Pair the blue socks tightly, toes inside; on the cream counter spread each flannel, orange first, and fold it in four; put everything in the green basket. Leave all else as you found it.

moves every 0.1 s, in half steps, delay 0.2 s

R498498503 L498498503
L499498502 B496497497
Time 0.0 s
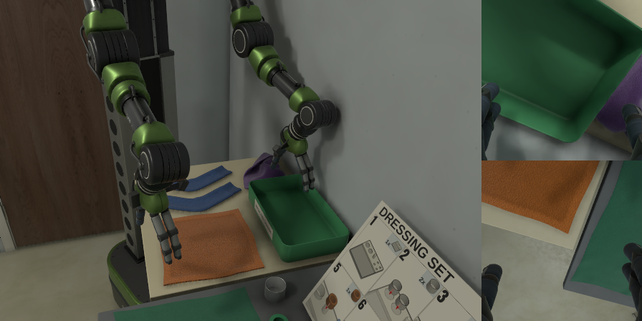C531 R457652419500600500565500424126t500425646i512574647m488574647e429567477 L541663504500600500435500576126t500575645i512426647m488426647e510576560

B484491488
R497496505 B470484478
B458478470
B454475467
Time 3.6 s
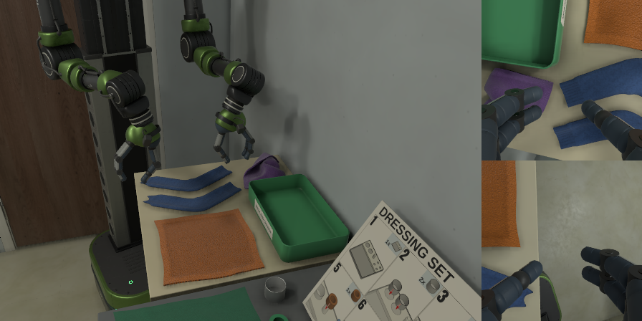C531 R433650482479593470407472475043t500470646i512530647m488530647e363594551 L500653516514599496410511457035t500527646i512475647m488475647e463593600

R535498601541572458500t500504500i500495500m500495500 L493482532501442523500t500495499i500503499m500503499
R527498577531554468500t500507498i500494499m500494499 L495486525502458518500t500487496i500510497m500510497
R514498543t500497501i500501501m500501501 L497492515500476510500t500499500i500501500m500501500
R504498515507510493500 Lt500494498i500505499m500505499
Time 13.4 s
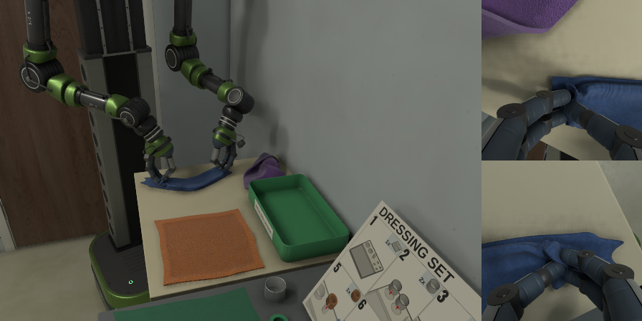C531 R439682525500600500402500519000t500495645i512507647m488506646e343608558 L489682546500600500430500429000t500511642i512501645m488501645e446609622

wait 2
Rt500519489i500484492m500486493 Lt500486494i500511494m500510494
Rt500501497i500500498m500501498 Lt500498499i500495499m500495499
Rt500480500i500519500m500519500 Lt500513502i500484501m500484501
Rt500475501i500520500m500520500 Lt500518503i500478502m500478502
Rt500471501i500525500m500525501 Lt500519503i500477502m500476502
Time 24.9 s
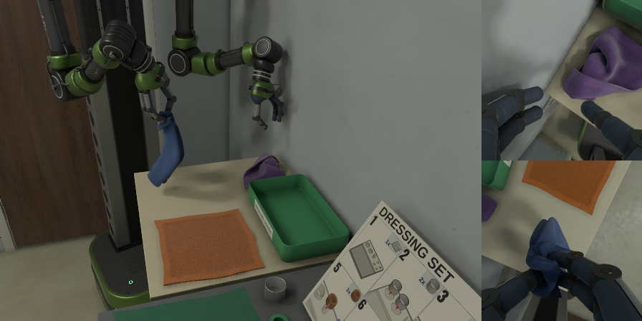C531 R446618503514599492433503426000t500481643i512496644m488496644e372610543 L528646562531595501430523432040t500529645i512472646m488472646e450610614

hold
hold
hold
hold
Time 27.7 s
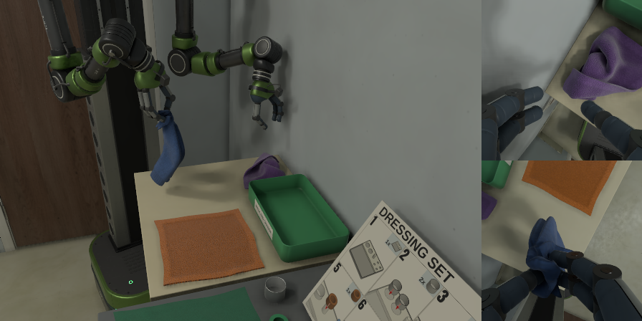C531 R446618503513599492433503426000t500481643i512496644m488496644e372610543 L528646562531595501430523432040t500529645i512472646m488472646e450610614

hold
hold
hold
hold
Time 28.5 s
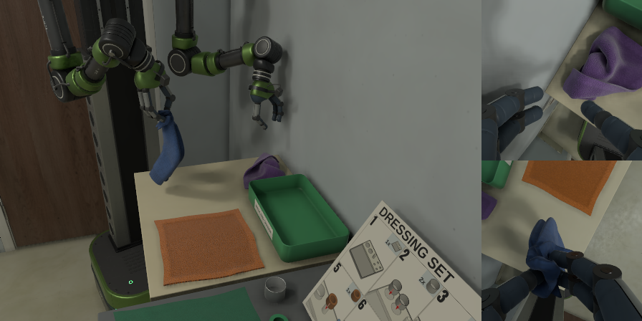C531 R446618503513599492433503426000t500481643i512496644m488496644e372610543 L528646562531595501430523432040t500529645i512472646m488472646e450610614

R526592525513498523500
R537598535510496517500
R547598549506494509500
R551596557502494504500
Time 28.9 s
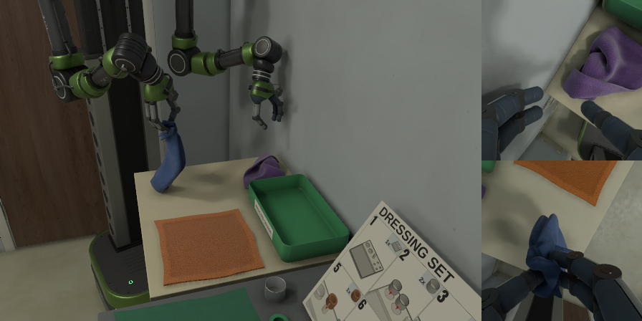C531 R450631506502600499433500425000t500481643i512496644m488496644e374609542 L528646562531595501430523432040t500529645i512472646m488472646e450610614

R555596562500492500500
R556594563501492498500
R558592561502490497500
R556588560503490495500
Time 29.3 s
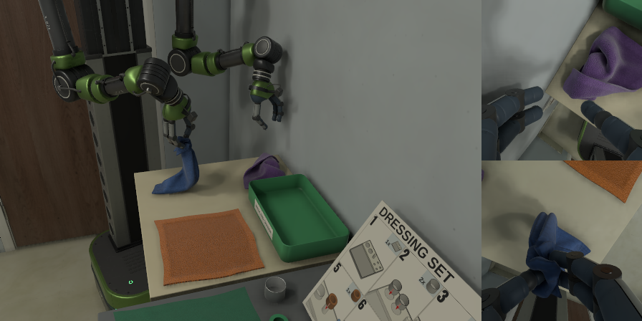C531 R459648516499600500437499423000t500481643i512496644m488496644e375609544 L528646562531595501430523432040t500529645i512472646m488472646e450610614

R553580558505488493500
R550572558508488491500
R545562558512486489500
R540556554518484488500
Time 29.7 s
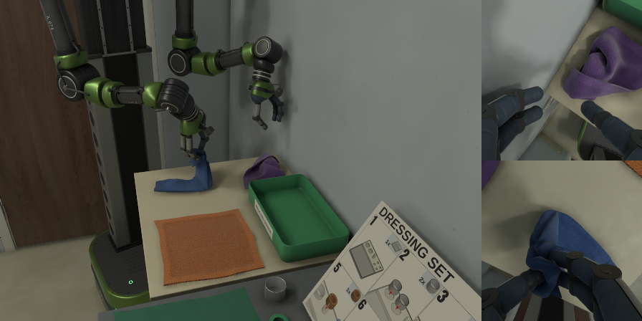C531 R469663526501600503442503419000t500481643i512496645m488496644e378609545 L528646562531595501430523432040t500529645i512472646m488472646e450610614

R527546538528486480500
R514540519542490473500
R497530493555494465500
R485524475566498460500
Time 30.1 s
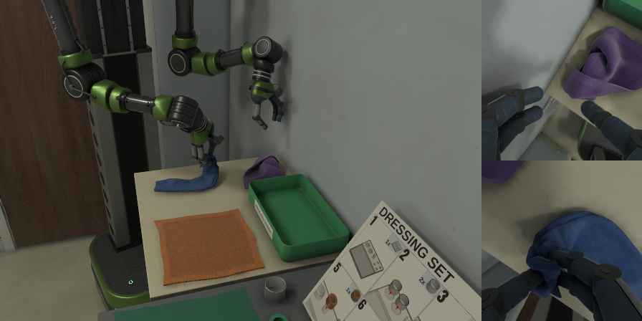C531 R475672534510598518450521416000t500481643i512496644m488496644e382608543 L528646562531595501430523432040t500529645i512472646m488472646e450610614

R479522464562500462500
R477526463554502467500
R479530464545500473500
R479532466536500479500
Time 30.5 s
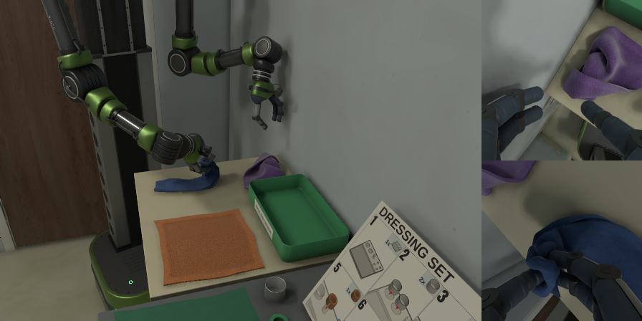C531 R473677530529580551459559431000t500480643i512495644m488495644e385606535 L528646562531595501430523432040t500529645i512472646m488472646e450610614

R484522477523500487500
R490510490512500493500i500487492
hold
hold
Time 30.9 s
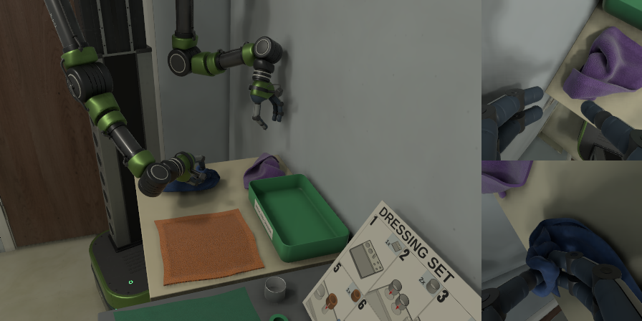C531 R471680525537567564466574442000t500480643i512495644m488495644e394601524 L528646562531595501430523432040t500529645i512472646m488472646e450610614

hold
hold
hold
Rt500517494i500490494m500490494
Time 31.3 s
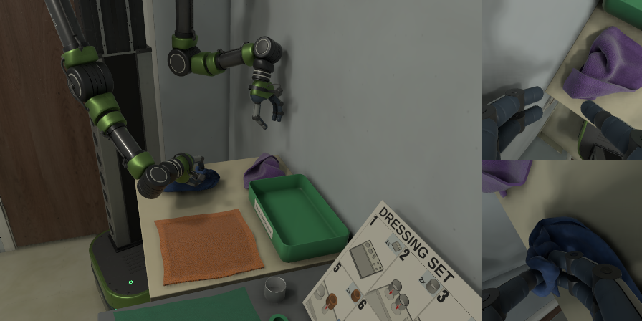C531 R470680526537567564466574442000t500480643i512495644m488495644e394601524 L528646562531595501430523432040t500529645i512472646m488472646e450610614

R499496502t500510498i500503499m500503499
Rt500503501i500518502m500518502
R497494501t500499502i500518501m500518501
R493496495i500522502m500522502
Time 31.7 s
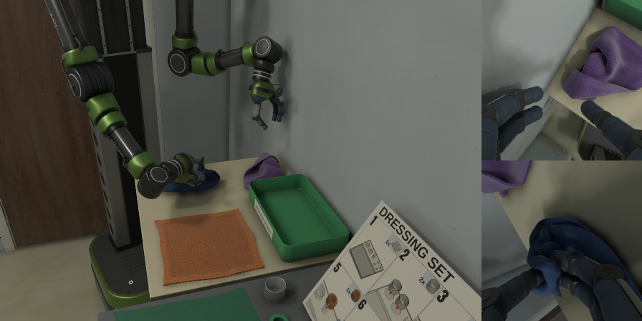C531 R471680526537567564466574442001t500483643i512501645m488501645e394601524 L528646562531595501430523432040t500529645i512472646m488472646e450610614

R489496485i500514501m500514501
R482496473i500507501m500507501
R478492465497500501500i500501500
R476484464492500504500
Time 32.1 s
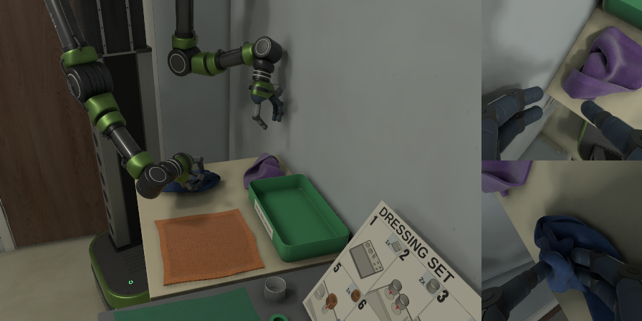C531 R469680524537567564466574442022t500480645i512520646m488520646e393601523 L528646562531595501430523432040t500529645i512472646m488472646e450610614

R478470468484500509500m500499500
R485452480472500517500
R491436492461500522500
R496432499460500523500
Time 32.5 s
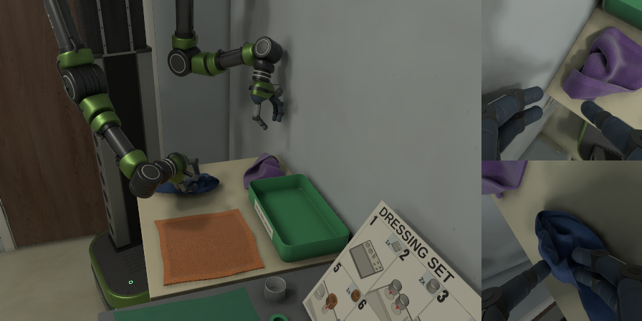C531 R466676517534574559463568436022t500480645i512520646m488519646e387604527 L528646562531595501430523432040t500529645i512472646m488472646e450610614

R499450502470500516500
hold
hold
hold
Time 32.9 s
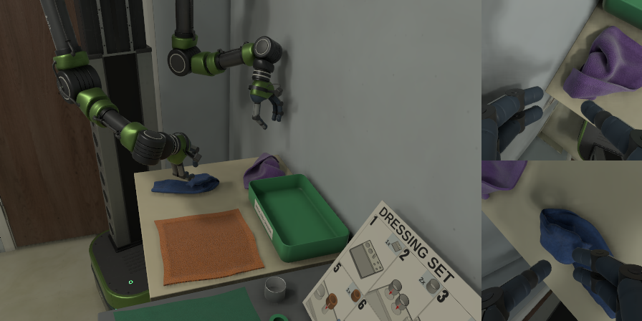C531 R465667517525587543456550425022t500480645i512520646m488519646e381607535 L528646563531595501430523432040t500529645i512472646m488472646e450610614

hold
hold
hold
hold
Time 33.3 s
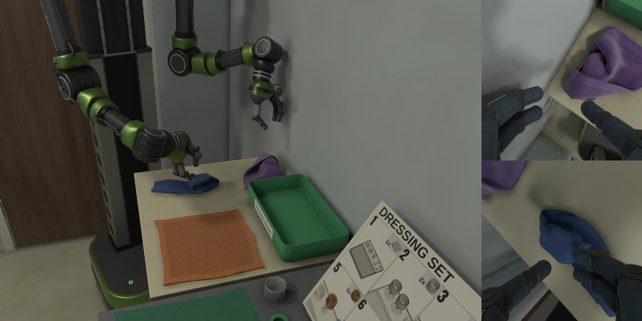C531 R465667517525587543457550425022t500480645i512520646m488519646e381607535 L528646562531595501430523432040t500529645i512472646m488472646e450610614

R516504516478510521500t500494500i500505500m500506500
R533508530456520540500t500489500i500510500m500511500
R547510544438528555500i500510500
R551510547432530558500
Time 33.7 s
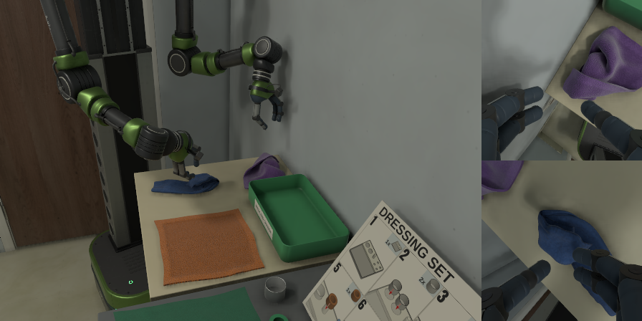C531 R467668519517593533449537422030t500476645i512523646m488523646e381608538 L528646562531595501430523432040t500529645i512472646m488472646e450610614

R552512548432530558500
R553514543432530558500
R553516543432530558500
R549516541436528555500
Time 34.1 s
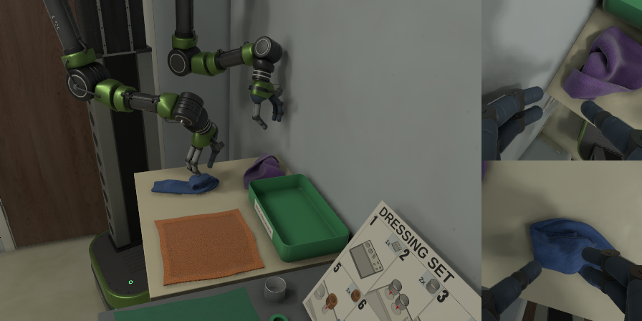C531 R476671526484599493432484429043t500469645i512530647m488530646e390606543 L528646562531595501430523432040t500529645i512472646m488472646e450610614

R533508530452520538500
R516502516
hold
hold
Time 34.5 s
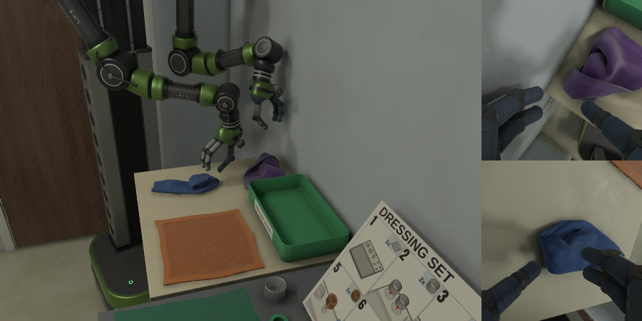C531 R482673531458585468433447449044t500469645i512530647m488530646e409598547 L529646562531595501430523432040t500529645i512472646m488472646e450610614

hold
R496498499500500500500
hold
R496508499
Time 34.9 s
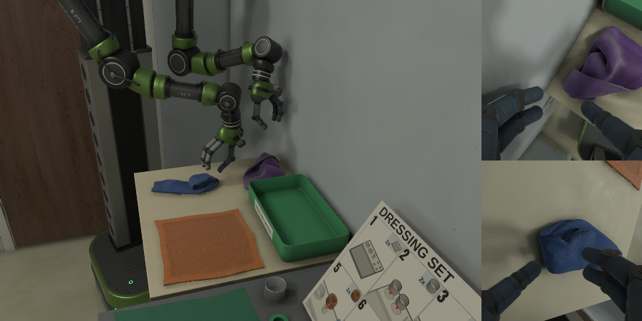C531 R482673530458585468432447449044t500469645i512530647m488530646e409598547 L528646562531595501430523432040t500529645i512472646m488472646e450610614

R489524495
R483538489
R479544485
R482538488
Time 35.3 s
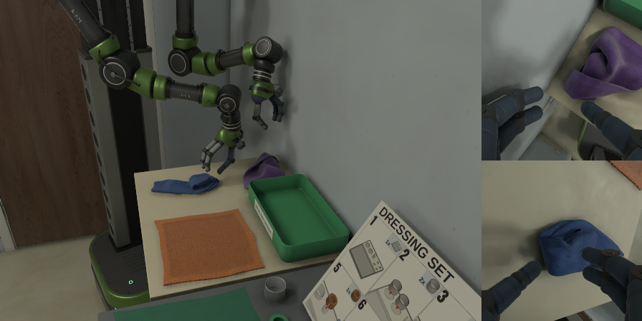C531 R481676530457585468433447449044t500469645i512530647m488530646e409599547 L528646562531595501430523432040t500529645i512472646m488472646e450610614

hold
hold
hold
R496502499t500498501
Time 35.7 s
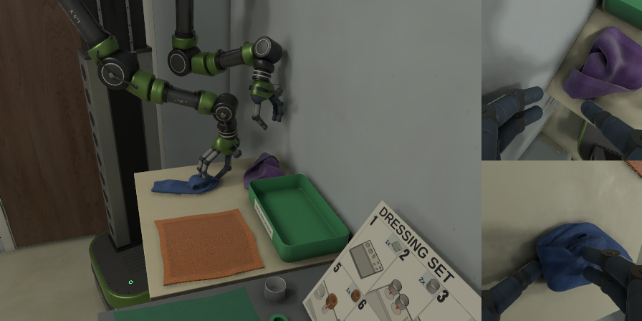C531 R479681528458585468432447449042t500471645i512530647m488530646e409599546 L528646562531595501430523432040t500529645i512472646m488472646e450610614

Rt500497501
R496502499t500503501i500495500m500495500
R496504499t500504501
R496506499
R497504501t500504500i500495500m500496500
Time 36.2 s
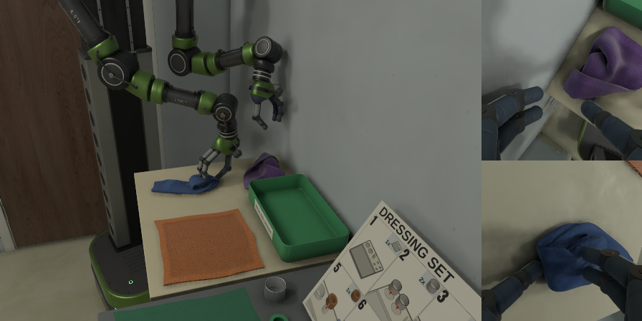C531 R479681528458585468432447449036t500474645i512527646m488527646e409599546 L528646562531595501430523432040t500529645i512472646m488472646e450610614

R497504501t500504500i500495500m500496500
R497506501t500504500i500495500m500496500
Rt500504500i500495500m500496500
R497504501t500503500i500495500m500496500
